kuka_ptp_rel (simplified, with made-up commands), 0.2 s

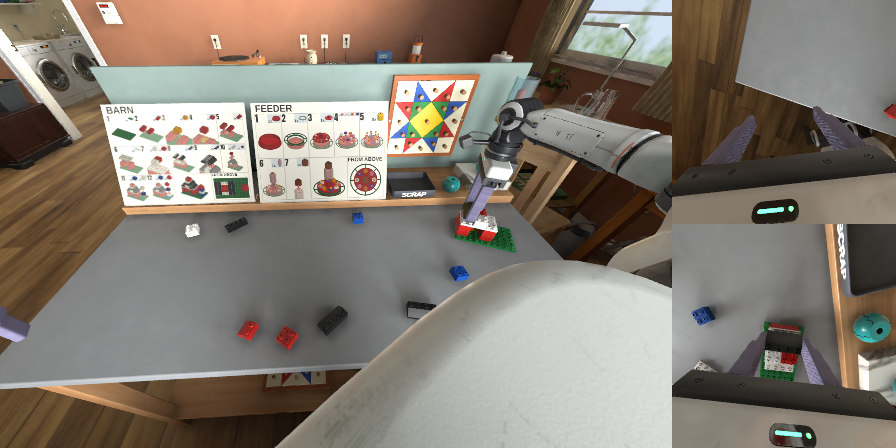R joints 104 97 -106 78 -92 88 -52, 310 -668 84, 0 -1 -100, 54 -84 0, 63. L joints 97 46 -91 80 94 -95 28, 537 299 164, 0 0 -100, -12 -99 0, 106. Torso joints 319. Base. Head -37 44. Camera 136 -50 512, 58 -44 -69, -60 -80 0

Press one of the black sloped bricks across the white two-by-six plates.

R: PTP_REL {A1 -0.78, A2 0.01, A3 -0.74, A4 -0.11, A5 0.39, A6 -1.45, A7 -0.57}
R: GRIP(52.9)
